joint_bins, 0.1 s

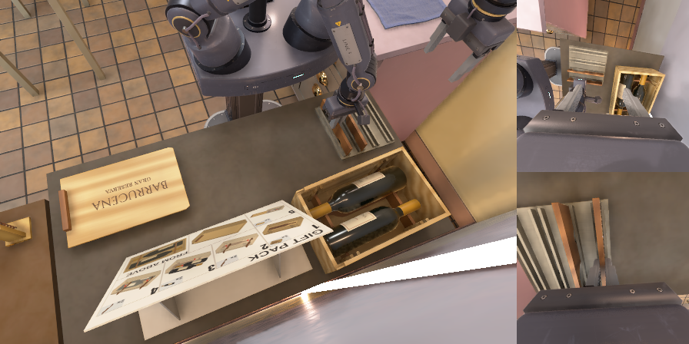R joints -54 66 -9 96 -10 33 58, 336 131 848, 0 -1 -100, 1 -100 1, 8. L joints -39 12 -38 93 -13 78 98, 422 250 1156, 0 0 -100, 100 7 0, 76. Torso joints 569. Base. Camera 721 -296 1625, -36 17 -92, 34 94 4

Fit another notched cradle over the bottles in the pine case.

126 120 128 129 129 135 128 0 128 128 128 128 128 128 128 176 128 128 128 128
